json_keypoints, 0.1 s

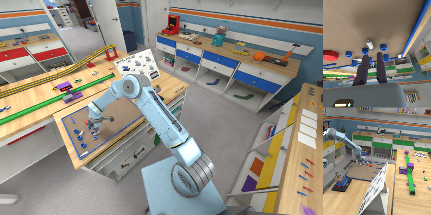R 505 435 57, -16 39 -91, -93 -38 0, 18. Base. Camera 13 157 696, 62 -24 -75, -35 -93 0
{"arm": {"points": [523.6, 388.0, 165.7, 522.3, 442.5, 57.2, 486.8, 428.1, 57.1]}, "base": [0.0, 0.0, 0.000]}

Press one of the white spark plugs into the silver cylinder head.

{"arm": {"points": [525.3, 388.4, 162.7, 524.1, 442.9, 54.1, 488.6, 428.6, 54.1]}, "base": [-0.1, 0.1, 0.000]}
